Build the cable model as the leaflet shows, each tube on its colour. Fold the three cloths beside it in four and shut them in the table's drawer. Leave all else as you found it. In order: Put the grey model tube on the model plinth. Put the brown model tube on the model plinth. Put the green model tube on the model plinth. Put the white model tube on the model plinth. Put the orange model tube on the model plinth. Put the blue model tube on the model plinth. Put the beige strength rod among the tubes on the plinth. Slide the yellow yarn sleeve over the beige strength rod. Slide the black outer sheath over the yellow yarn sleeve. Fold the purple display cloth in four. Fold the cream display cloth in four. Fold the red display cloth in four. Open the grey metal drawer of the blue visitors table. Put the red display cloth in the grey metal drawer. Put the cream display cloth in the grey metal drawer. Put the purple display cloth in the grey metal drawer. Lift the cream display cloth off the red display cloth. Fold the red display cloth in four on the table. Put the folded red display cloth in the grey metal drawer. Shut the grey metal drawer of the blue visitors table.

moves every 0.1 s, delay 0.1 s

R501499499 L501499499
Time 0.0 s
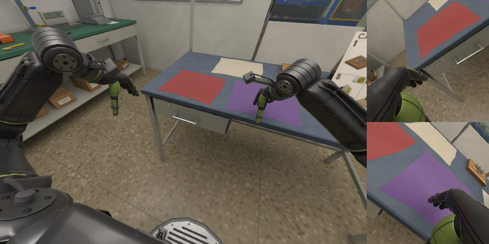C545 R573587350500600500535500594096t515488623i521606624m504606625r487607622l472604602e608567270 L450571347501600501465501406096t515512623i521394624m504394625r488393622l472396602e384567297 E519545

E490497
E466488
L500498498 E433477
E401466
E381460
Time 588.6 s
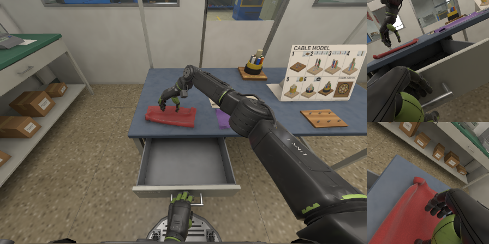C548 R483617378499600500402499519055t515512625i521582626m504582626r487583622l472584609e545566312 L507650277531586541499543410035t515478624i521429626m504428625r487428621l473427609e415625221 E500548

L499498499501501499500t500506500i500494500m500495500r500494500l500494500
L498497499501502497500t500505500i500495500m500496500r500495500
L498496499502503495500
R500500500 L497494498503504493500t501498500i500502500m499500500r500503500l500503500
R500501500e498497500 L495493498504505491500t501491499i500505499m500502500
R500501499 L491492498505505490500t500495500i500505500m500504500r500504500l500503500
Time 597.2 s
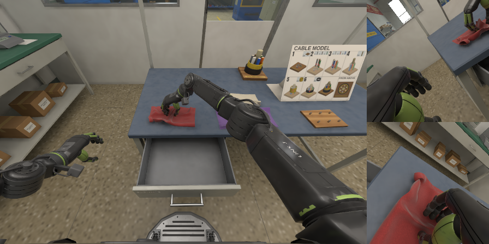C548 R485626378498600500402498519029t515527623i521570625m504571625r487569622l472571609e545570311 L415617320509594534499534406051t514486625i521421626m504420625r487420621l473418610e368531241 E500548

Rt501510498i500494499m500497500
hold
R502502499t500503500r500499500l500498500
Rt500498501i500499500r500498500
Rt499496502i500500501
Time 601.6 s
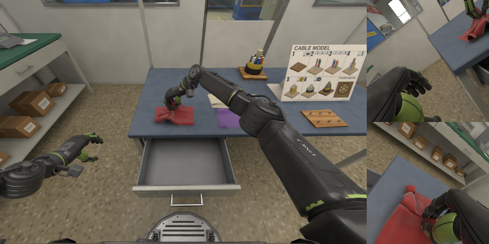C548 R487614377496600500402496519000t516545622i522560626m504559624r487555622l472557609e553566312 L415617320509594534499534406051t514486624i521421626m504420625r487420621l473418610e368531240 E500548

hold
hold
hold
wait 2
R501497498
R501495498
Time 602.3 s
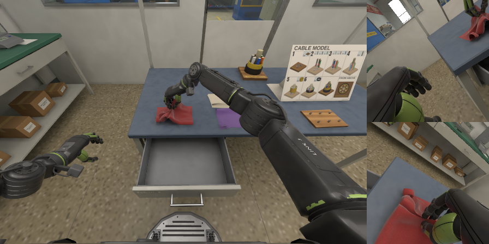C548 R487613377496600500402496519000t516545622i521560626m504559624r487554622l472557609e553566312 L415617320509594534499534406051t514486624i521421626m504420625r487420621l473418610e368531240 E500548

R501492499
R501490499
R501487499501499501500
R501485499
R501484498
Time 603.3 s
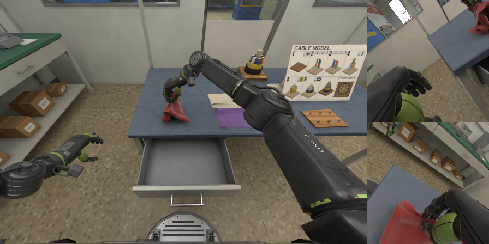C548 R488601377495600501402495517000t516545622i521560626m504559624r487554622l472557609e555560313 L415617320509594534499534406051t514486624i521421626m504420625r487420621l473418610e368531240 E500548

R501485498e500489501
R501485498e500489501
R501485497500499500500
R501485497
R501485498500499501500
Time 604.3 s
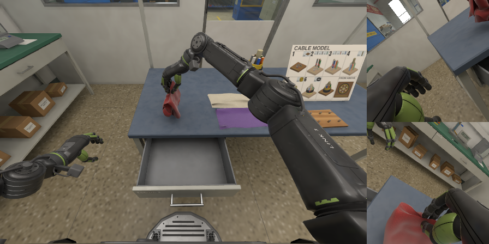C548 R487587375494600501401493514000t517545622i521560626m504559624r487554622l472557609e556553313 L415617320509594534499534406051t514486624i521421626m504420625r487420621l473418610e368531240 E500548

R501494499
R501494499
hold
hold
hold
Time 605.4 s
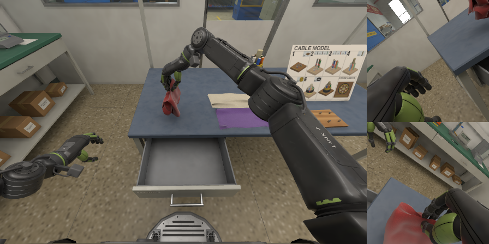C548 R488585375494600501401493513000t517545622i521560626m504559624r487554622l472557609e555552313 L415617320509594534499534406051t514486624i521421626m504420625r487420621l473418610e368531240 E500548

R500499493
R499499489500499501500
R498498486
R497498483
R497499480500499500500
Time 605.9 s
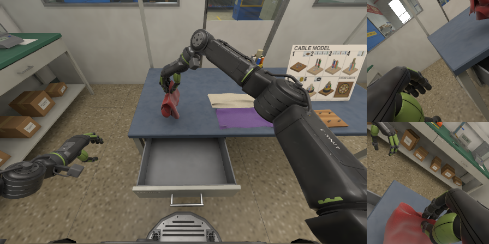C548 R486585370493600501401493513000t517545622i521560626m504559624r487554622l472557609e561554313 L415617320509594534499534406051t514486624i521421626m504420625r487420621l473418610e368531240 E500548

R496499477500498500500e513502499
R495499474e515501498
R495498472500499501500e515502498
R495498472500498501500e513501498
R495499473
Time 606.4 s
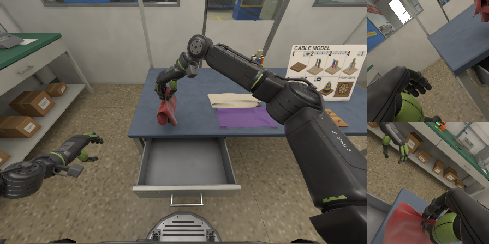C548 R483585357492600501401492510000t517545622i521560626m504559624r487554622l472557609e569555312 L415617320509594534499534406051t514486624i521421626m504420625r487420621l473418610e368531240 E500548

R494499473499498500500
R494499472
R494499473500499500500
R494500473500498500500
R493500473
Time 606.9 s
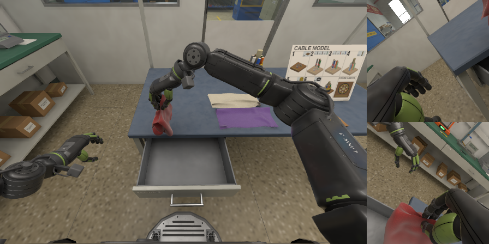C548 R479585343493600501401493507000t517545622i521560626m504559624r487554622l472557609e573555311 L415617320509594534499534406051t514486624i521421626m504420625r487420621l473418610e368531240 E500548

R492502474500498500500
R491503474500498500500e500498500
R490503475500498501500
R490503475500498501500
R489505475499497500500
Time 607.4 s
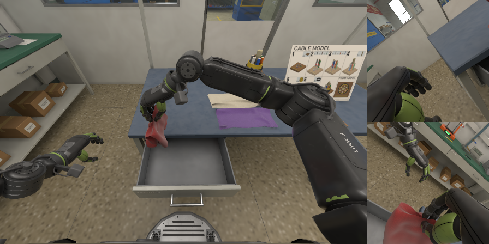C548 R474587329492600501400492504000t517545622i521560626m504559624r487554622l472557609e573555311 L415617320509594534499534406051t514486625i521421626m504420625r487420621l473418610e368531240 E500548

R489506476
R490510477500498500500
R491513479
R493518483500499501500
R495522488500499500500
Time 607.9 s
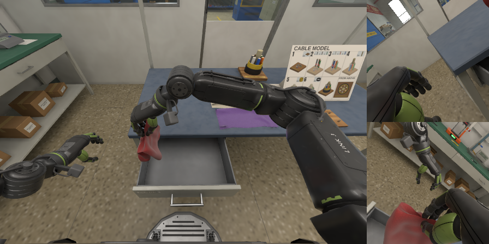C548 R468594319492600500400492501000t517545622i521560626m504559624r487554622l472557609e570559312 L415617320509594534499534406051t514486624i521421626m504420625r487420621l473418610e368531241 E500548

R496524493e496509500
R498525495
R499525497
R500525497
R500524498
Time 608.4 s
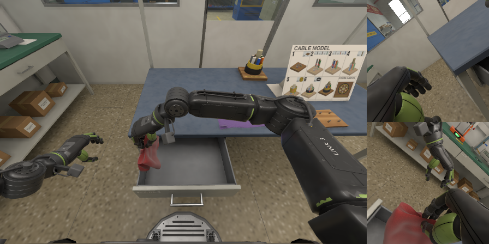C548 R466608316493600500400493500000t517545622i521560626m504559624r487554622l472557609e569565311 L415617320509594534499534406051t514486624i521421626m504420625r487420621l473418610e368531240 E500548

R500521498
R501518498
R501515499
R501513499
R501511499
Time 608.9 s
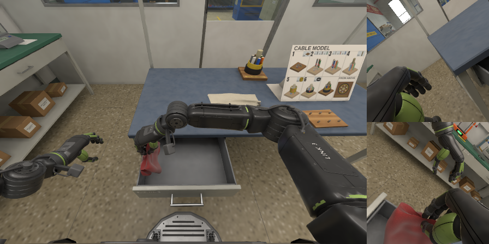C548 R466617316493600500400493500000t517545622i521560626m504559624r487554622l472557609e569570310 L415617320509594534499534406051t514486624i521421626m504420625r487420621l473418610e368531240 E500548

R501508499
R501505499
hold
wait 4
R500499500
hold
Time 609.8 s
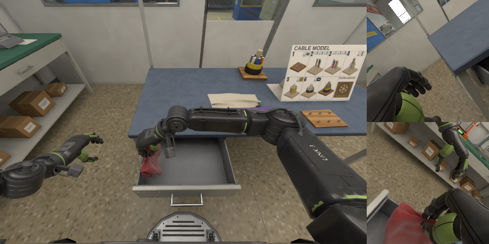C548 R466620316493600500400493500000t517545622i521560626m504559624r487554622l472557609e569573309 L415617320509594534499534406051t514486625i521421626m504420625r487420621l473418610e368531240 E500548

hold
hold
hold
hold
R503501499500500501500
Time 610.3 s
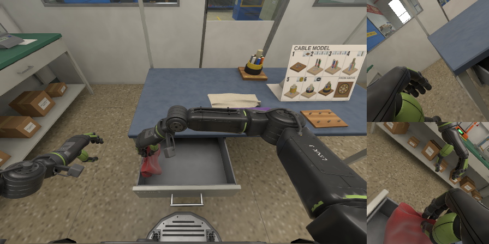C548 R466620316493600500400493500000t517545622i521560626m504559624r487554622l472557609e569573309 L415617320509594534499534406051t514486625i521421626m504420625r487420621l473418610e368531240 E500548

R505504499
R507507499500500502500
R508508499
R510508499500500502500
R511508499501500503500
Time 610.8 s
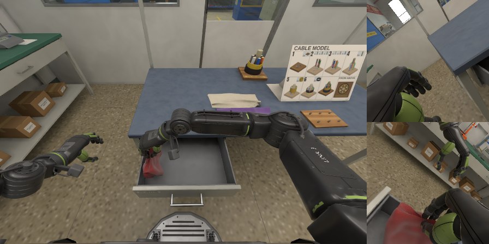C548 R468624316490600500400490500000t517545622i521560626m504559624r487554622l472557609e573576308 L415617320509594534499534406051t514486625i521421626m504420625r487420621l473418610e368531240 E500548

R512507499500500503500
R512506500500500503500
R512506500500500503500e513503495
R512506499500500503500
R512506499500500503500
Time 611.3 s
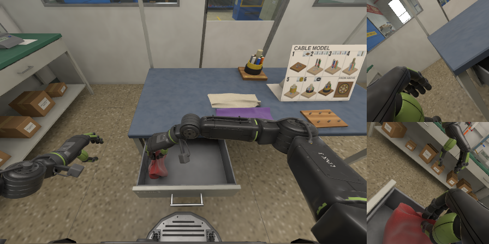C548 R473627316485599500401485500000t517545622i521560626m504559624r487554622l472557609e579578305 L415617320509594534499534406051t514486624i521421626m504420625r487420621l473418610e368531240 E500548

R512506499500500503500
R512507500500500502500
R512507499500500502500
R511508499500500503500
R511507500500500503500
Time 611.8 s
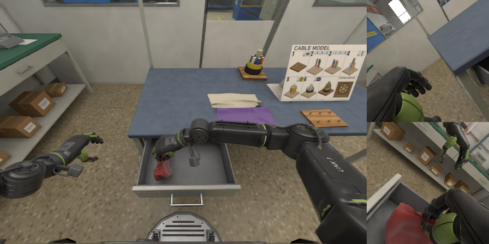C548 R480632316480598500402480500000t517545622i521560626m504559624r487554622l472557609e587582300 L415617320509594534499534406051t514486625i521421626m504420625r487420621l473418610e368531240 E500548

R511508500500500502500
R511507500500500502500
R509506499500500502500
R507504500500500502500
hold
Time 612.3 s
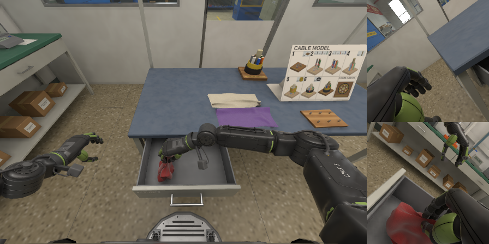C548 R485636316476597500403476500000t517545622i521560626m504559624r487554622l472557609e591584297 L415617320509594534499534406051t514486624i521421626m504420625r487420621l473418610e368531240 E500548

hold
hold
hold
R501499499
hold
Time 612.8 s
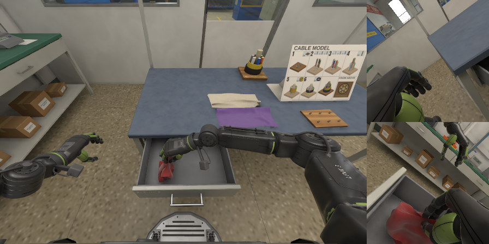C548 R485636317476597500403476500000t517545622i521560626m504559624r487554622l472557609e591584297 L415617320509594534499534406051t514486624i521421626m504420625r487420621l473418610e368531240 E500548

hold
R503501499500500501500
R505503499
R508506499500500502500
R510508500500500503500
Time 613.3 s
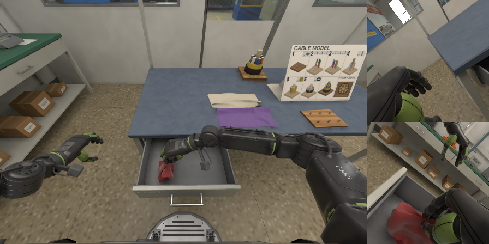C548 R486637316474597500403474500000t517545622i521560626m504559624r487554622l472557609e593585295 L415617320509594534499534406051t514486624i521421626m504420625r487420621l473418610e368531240 E500548

R511509500500500503500
R511508500500500503500
R511508500500500503500
R511509499500500504500
R511509499500500504500
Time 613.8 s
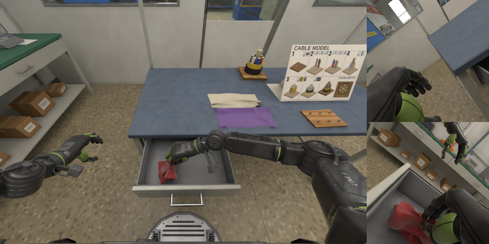C548 R491642317469595500405469500000t517545622i521560626m504559624r487554622l472557609e597590289 L415617320509594534499534406051t514486625i521421626m504420625r487420621l473418610e368531241 E500548

R510508500500500503500
R510509500500500502500
R510509499500500502500
R510509499500500503500
R510509499e505505491
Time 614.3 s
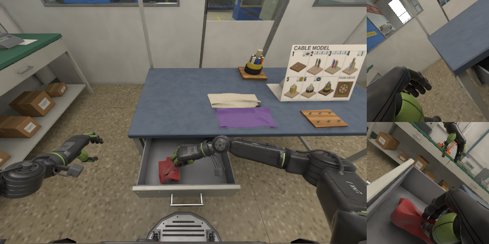C548 R496647316464593500407464500000t517545622i522560626m504559624r487554622l472557609e600594284 L414617320509594534499534406051t514486624i521421626m504420625r487420621l473418610e368531241 E500548

R511509500500500502500e504504492
R510508500500500502500
R509508499500500502500
R507506500500500502500
R506505499
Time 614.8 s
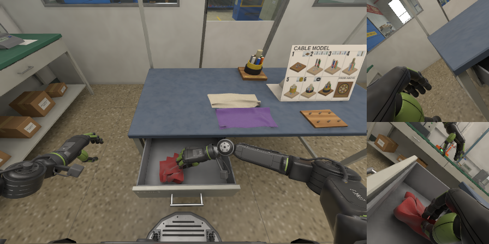C548 R501652316460592500408460500000t517545622i522560626m504559624r487554622l472557609e602597279 L414617320509594534499534406051t514486625i521421626m504420625r487420621l473418610e368531241 E500548

R504503500500500501500
hold
hold
R501499499
hold
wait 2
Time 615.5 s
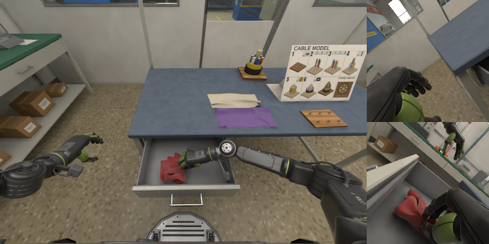C548 R502654316459591500409459500000t517545622i522560626m504559624r487554622l472557609e602598278 L414617320509594534499534406051t514486624i521421626m504420625r487420621l473418610e368531241 E500548

R498497500500500499500
R495494500
R492490500500500498500
R490487499500500497500
R486483500500500496500
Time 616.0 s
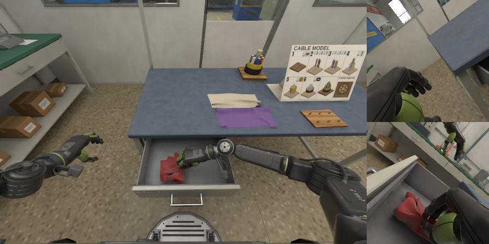C548 R499650316462593500407462500000t517545622i522560626m504559624r487554622l472557609e601595282 L414617320509594534499534406051t514486624i521421626m504420625r487420621l473418610e368531241 E500548

R484482500500500496500
R483481500501500496500e490482522
R483481500500500495500
R484479500500500495500
R485479499500500496500
